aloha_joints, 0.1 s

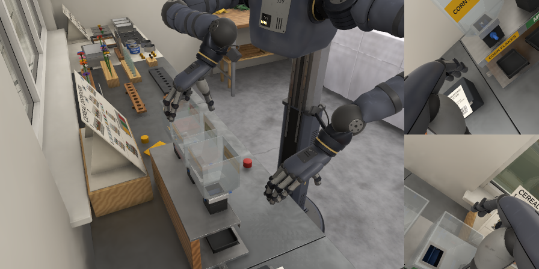R joints 84 -5 -87 81 46 -96 96, 550 125 396, 2 2 -100, 97 -23 1, 96, tips 15 -12 123, 24 106 124, 6 107 125, -10 40 72, -21 38 66. L joints 43 89 -76 113 64 -24 17, 429 399 243, 0 0 -100, -94 34 0, 96, tips 15 23 117, 22 -117 118, 4 -118 118, -12 -118 115, -28 -115 95. Torso joints 888. Base. Camera 938 757 819, -46 -69 -56, -81 58 -5
[0.755, 1.558, -1.326, 1.972, 1.115, -0.418, 0.293, 1.00, 0.015, 0.023, 0.117, 0.022, -0.117, 0.118, 0.004, -0.118, 0.118, -0.012, -0.118, 0.115, -0.028, -0.115, 0.095, 1.470, -0.087, -1.515, 1.406, 0.803, -1.681, 1.679, 1.00, 0.015, -0.012, 0.123, 0.024, 0.106, 0.124, 0.006, 0.107, 0.125, -0.010, 0.040, 0.072, -0.021, 0.038, 0.066, 0.888, 0.000, 0.000, 0.000]

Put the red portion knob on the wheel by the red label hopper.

[0.755, 1.558, -1.325, 1.972, 1.115, -0.418, 0.293, 1.00, 0.015, 0.023, 0.117, 0.022, -0.117, 0.118, 0.004, -0.118, 0.118, -0.012, -0.118, 0.115, -0.028, -0.115, 0.095, 1.470, -0.087, -1.515, 1.406, 0.803, -1.681, 1.679, 1.00, 0.015, -0.012, 0.123, 0.024, 0.106, 0.124, 0.006, 0.107, 0.125, -0.010, 0.040, 0.068, -0.021, 0.039, 0.060, 0.888, 0.000, 0.000, 0.000]
